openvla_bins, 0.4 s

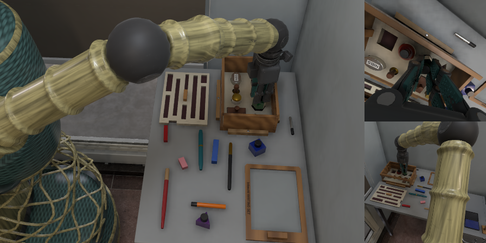R 235 -81 1336, 1 62 78, 19 77 -61, 16. Camera 1074, -1 -62 -78

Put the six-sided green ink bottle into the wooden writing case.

128 137 139 128 128 128 0
